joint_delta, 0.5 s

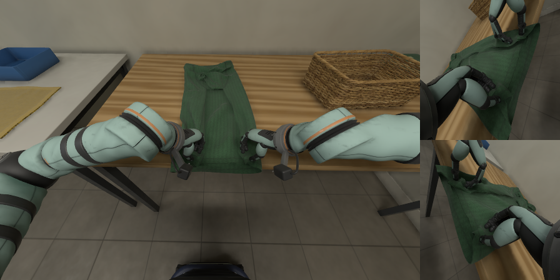R joints 107 80 -81 136 78 -60 81, 493 -110 22, 0 11 -99, 85 52 6, 19, tips 13 25 104, 18 55 106, 4 57 105. L joints 81 48 -44 129 90 -112 91, 494 43 22, 0 0 -100, -85 53 0, 19, tips 13 -24 104, 18 -55 105, 4 -55 105. Torso joints 83. Base. Head 0 30. Camera 274 -1 361, 62 0 -78, 0 -100 0

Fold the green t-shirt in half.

R504502502500507498498512t500492500i500506499m500505500 L504502501500505499501512t500506500i500494500m500494500 B500500500 E500501
